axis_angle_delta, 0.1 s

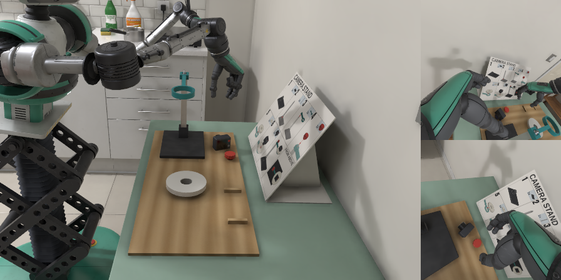R 601 -19 223, -17 -16 -97, 82 53 -23, 50, tips 15 14 125, 24 79 125, 7 79 125, -10 41 66, -22 39 59. L 555 263 332, -2 -89 -45, -100 0 4, 96, tips 15 12 123, 21 -106 124, 4 -106 125, -13 -107 122, -28 -104 102. Base. Camera 508 -1166 622, 5 90 -44, 100 -3 5

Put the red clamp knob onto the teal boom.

right position: 2.3 -2.0 -5.3; rotation: 0.28 0.00 0.96 16.1; gripper: 5.1; thumb: 0.0 0.0 0.0; index: 0.0 0.0 0.0; middle: 0.0 0.0 0.0; ring: 0.0 0.0 0.0; little: 0.0 0.0 -0.1
left position: 0.0 0.1 -0.2; rotation: 0.89 0.46 0.00 0.5
base: 0.0 0.0 0.0
